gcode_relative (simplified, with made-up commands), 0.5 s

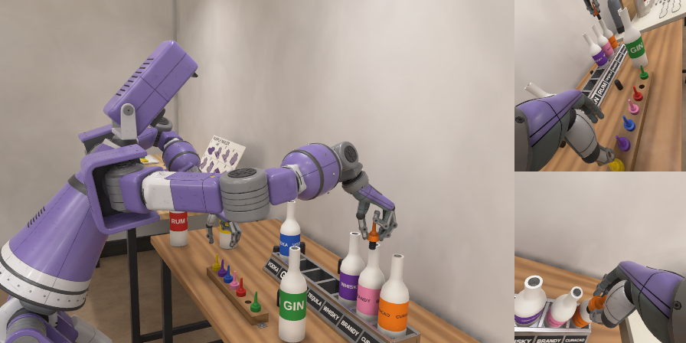R 631 -396 298, -1 1 -100, 93 -37 -1, 21, tips 16 27 125, 24 64 126, 7 63 125, -10 43 56. L 412 82 145, 0 0 -100, -77 63 0, 56, tips 15 -11 124, 24 -82 126, 6 -82 125, -10 -40 66. Base. Camera -121 -1278 703, 42 88 -22, 90 -43 2

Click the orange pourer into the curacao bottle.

T1 G91 G1 X29.7 Y-46.1 Z14.8 A-0.1 B0.4 C-9.1 S6.0
T2 G91 G1 X-2.1 Y-47.5 Z-33.2 A0.1 B-0.1 C-4.3 S56.2
